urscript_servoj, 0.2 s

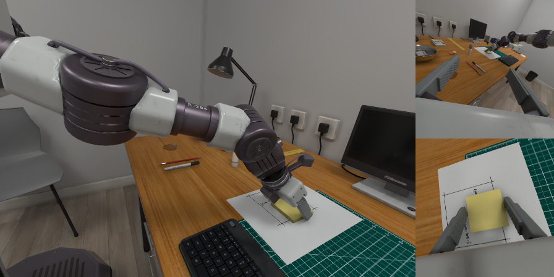R joints 63 37 -63 35 -38 -9 -110, 755 -436 17, 64 0 -77, 0 -100 0, 78. L joints 2 79 -61 142 27 2 -139, 370 144 206, 65 -76 -7, -76 -65 5, 104. Torso joints 668. Camera 346 -697 348, 45 83 -34, 89 -46 4
servoj([1.0976, 0.6421, -1.0909, 0.6048, -0.6558, -0.1644, -1.9274]) # right
rq_move(64) # right
servoj([0.0374, 1.3843, -1.0654, 2.4834, 0.4669, 0.0346, -2.4208]) # left
rq_move(0) # left
set_torso([0.668])

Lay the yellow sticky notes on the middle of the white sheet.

servoj([1.0990, 0.6413, -1.0914, 0.6017, -0.6563, -0.1629, -1.9282]) # right
rq_move(35) # right
